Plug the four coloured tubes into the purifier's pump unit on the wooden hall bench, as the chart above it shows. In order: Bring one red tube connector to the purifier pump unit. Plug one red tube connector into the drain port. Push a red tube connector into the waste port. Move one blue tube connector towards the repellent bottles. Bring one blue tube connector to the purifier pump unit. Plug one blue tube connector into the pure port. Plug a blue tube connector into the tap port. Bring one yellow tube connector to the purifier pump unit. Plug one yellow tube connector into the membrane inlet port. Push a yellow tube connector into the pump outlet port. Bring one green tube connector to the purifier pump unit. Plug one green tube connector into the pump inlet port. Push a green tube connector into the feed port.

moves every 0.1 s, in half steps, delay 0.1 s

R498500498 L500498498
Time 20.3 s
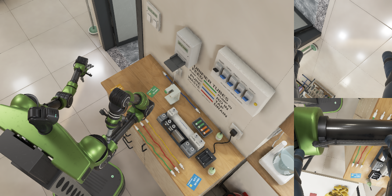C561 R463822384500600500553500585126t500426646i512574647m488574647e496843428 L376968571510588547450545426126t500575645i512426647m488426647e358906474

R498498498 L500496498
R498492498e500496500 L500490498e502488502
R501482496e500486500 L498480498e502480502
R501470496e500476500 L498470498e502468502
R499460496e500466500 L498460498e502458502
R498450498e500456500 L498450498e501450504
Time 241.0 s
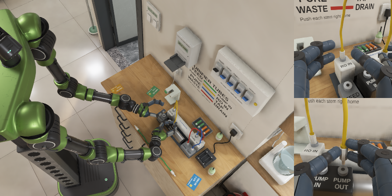C561 R541884418576512564565490425007t500489644i512512646m488512646e437830356 L524874442598508519518510402025t500522646i512479647m488480646e386837457

hold
hold
hold
L500500502
hold
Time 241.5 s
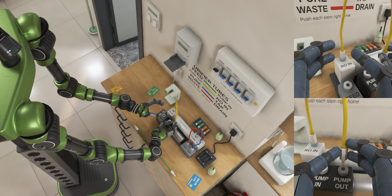C561 R541884418576512564565490425007t500489644i512512646m488512646e437830356 L524874442598508519518510402025t500522646i512479647m488480646e386837457

hold
L498498500
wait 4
R498508500
R496518499502498500500
R496526499
R496526499
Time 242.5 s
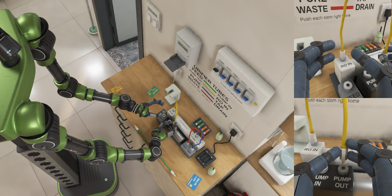C561 R541886418575512565566490425007t500489644i512512646m488512646e440829357 L524874442598508519518510402025t500522646i512479647m488480646e386837457

R498518500
hold
hold
R496502499t500523488i500481491m500480491
Rt500525485i500479489m500478489
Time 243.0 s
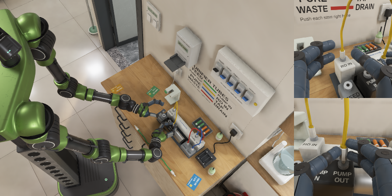C561 R541888418575512565566490426007t500489644i512512646m488513646e443828357 L524874442598508519518510402025t500522646i512479647m488480646e386837457

Rt500528483i500476488m500476487
hold
R498510500
R498518500m500476488
R496524499
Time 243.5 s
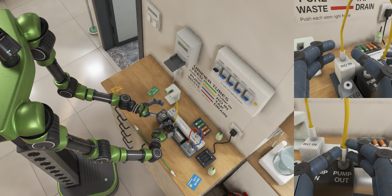C561 R541889418575511565566490426006t500489643i512513646m488512646e444827357 L524874442598508519518510402025t500522646i512479647m488480646e386837457

R498524500
R496522499
hold
hold
hold
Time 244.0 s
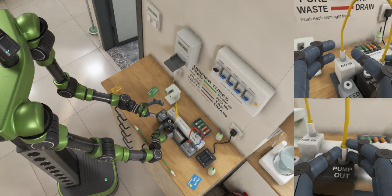C561 R541891418575511565566490426006t500489643i512513646m488512646e449824358 L524874442598508519518510402025t500522646i512479647m488480646e386837457

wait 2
R496506499
R496504499
R496502499
R496500499
R496498499
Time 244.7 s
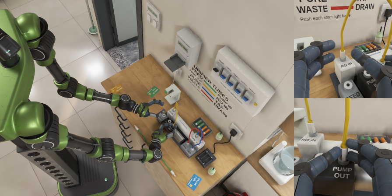C561 R541891418575511565566490426006t500489643i512513646m488512646e447825358 L524874442598508519518510402025t500522646i512479647m488480646e386837457

hold
R496496499
hold
hold
Rt500522488i500480490m500480490
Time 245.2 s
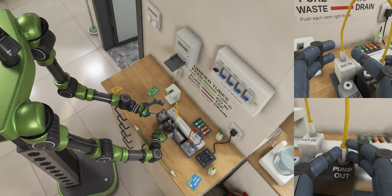C561 R541891418575512565566490426006t500490643i512513646m488513646e446826358 L524874442598508519518510402025t500522646i512479647m488480646e386837457

Rt500519491i500483492m500483492
R498496500
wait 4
R496494499
hold
hold
hold
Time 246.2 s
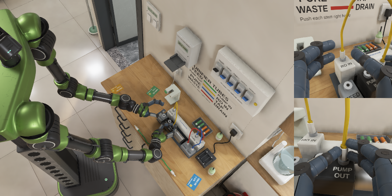C561 R541891418575512565566490426007t500489643i512513646m488513646e445826357 L524874442598508519518510402025t500522646i512479647m488480646e386837457

hold
R496496499i500484492 L485500492507504511500
R496500499t500511494i500490495m500490495 L472502486513510522500
Rt500497500i500503499m500502499 L460504482518514531500
R496500499t500486502i500511500m500511500 L456504482521514535500
R492500497t500484502i500512500m500512500 L456506484523514539500
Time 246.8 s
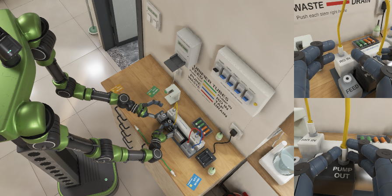C561 R541891418575512565566490426010t500487643i512514646m488514646e446826358 L520875439597518514511518402025t500522646i512479647m488480646e381837458

R489498492t500486502i500511501m500511501 L456508484523514539500
R476488481t500494501i500505501m500505501 L456510484525514542500
R460474466t500499500 L456508484525516542500
R444452452t500501500 L456506482525516542500
R435430445500500500500 L454506482523516541500
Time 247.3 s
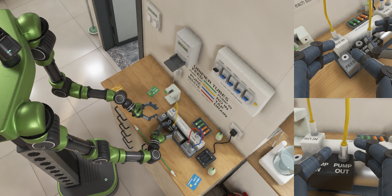C561 R537889415575512565566490426036t500473645i512526647m488525647e434831354 L512877435591542509493534406025t500522646i512479647m488480646e377837458

R441412444497494504500 L454506482523514539500
R457402444495490509500 L454506480523516539500
R483396449490482515500 L456506480523516539500
R502392454485476520500 L458508480523516541500
R518390458483470524500 L459508478523516541500
